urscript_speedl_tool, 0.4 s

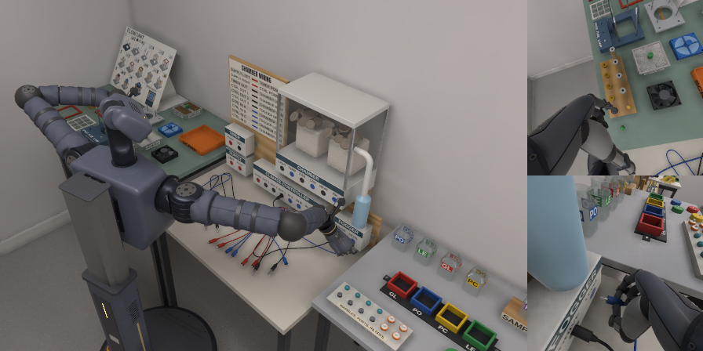R 325 1297 1231, 18 90 40, 68 18 -71, 0, tips 15 37 105, 19 58 106, 7 46 62, -10 43 56, -22 41 51. L -541 1076 1657, 51 85 -10, 75 -50 -44, 72, tips 15 12 123, 16 -106 124, 6 -44 74, -10 -40 66, -21 -39 60. Base. Camera 2133, 1 61 79, 100 -1 0

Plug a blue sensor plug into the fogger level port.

speedl(in_tool([0.006, 0.000, 0.013, -0.06, -0.10, 0.14]), a=5) # right
rq_move(255) # right
set_thumb([0.000, 0.000, 0.000]) # right
set_index([0.000, 0.000, 0.000]) # right
set_middle([0.000, 0.000, 0.000]) # right
set_ring([0.000, 0.000, 0.000]) # right
set_little([0.000, 0.000, 0.000]) # right
speedl(in_tool([0.000, 0.000, 0.000, 0.00, 0.00, 0.00]), a=5) # left
rq_move(65) # left
set_thumb([0.000, 0.000, 0.000]) # left
set_index([0.000, 0.000, 0.000]) # left
set_middle([0.000, 0.000, 0.000]) # left
set_ring([0.000, 0.000, 0.000]) # left
set_little([0.000, 0.000, 0.000]) # left
set_base([0.000, 0.000, 0.000])
